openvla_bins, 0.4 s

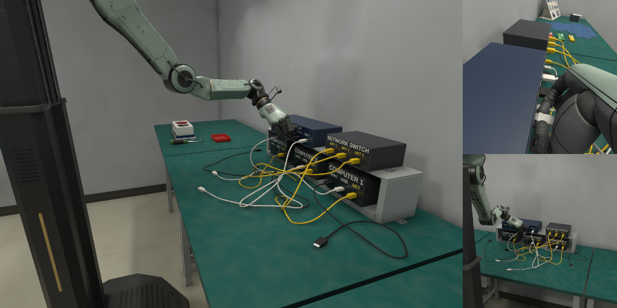R 243 -71 1091, 48 82 31, 16 26 -95, 2, tips 19 42 127, 24 71 131, 8 55 74, -14 52 66. Base. Camera 1211, -2 -95 -30

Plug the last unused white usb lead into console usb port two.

125 129 128 128 128 128 0 128 124 130 127 131 129 128 127 131 128 127 130 128 128 128
